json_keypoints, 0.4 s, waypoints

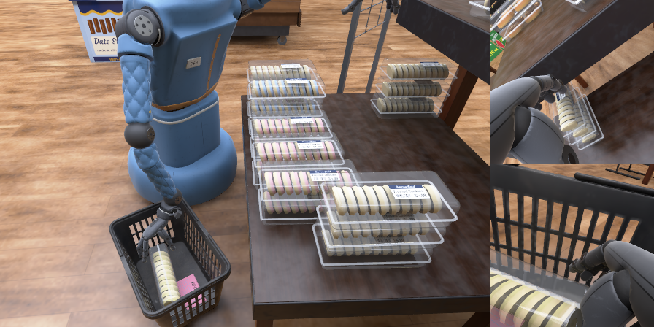R 399 -477 122, 39 -19 -90, -43 -90 0, 95, tips 17 -10 123, 29 102 125, 6 103 125, -18 103 121. L 746 213 899, 0 0 -100, -68 -73 0, 96, tips 17 32 109, 31 -125 110, 6 -126 111, -20 -126 108. Camera 1122 -827 1144, -50 60 -62, 77 64 0
{"right": {"points": [352.2, -453.9, 229.9, 424.0, -424.7, 121.7, 373.9, -528.7, 122.0], "thumb": [16.7, -9.7, 122.7], "index": [28.6, 102.0, 124.8], "middle": [5.6, 102.5, 124.7], "ring": [-17.6, 102.6, 121.2]}, "left": {"points": [746.5, 213.1, 1019.5, 706.5, 170.8, 899.6, 785.6, 255.7, 899.4], "thumb": [16.6, 32.1, 109.4], "index": [31.2, -125.1, 110.5], "middle": [5.6, -126.5, 111.4], "ring": [-20.0, -126.4, 107.7]}}

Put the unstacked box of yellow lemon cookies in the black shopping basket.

{"right": {"points": [352.5, -454.0, 238.1, 424.2, -425.0, 129.8, 374.3, -528.6, 130.1], "thumb": [17.3, -9.4, 123.3], "index": [28.5, 102.8, 125.0], "middle": [5.6, 102.6, 124.6], "ring": [-17.6, 102.8, 121.1]}, "left": {"points": [746.5, 213.0, 1019.6, 706.4, 170.8, 899.7, 785.5, 255.6, 899.5], "thumb": [16.5, 33.2, 109.0], "index": [31.0, -125.1, 110.4], "middle": [5.6, -126.5, 111.3], "ring": [-20.2, -126.8, 107.7]}}
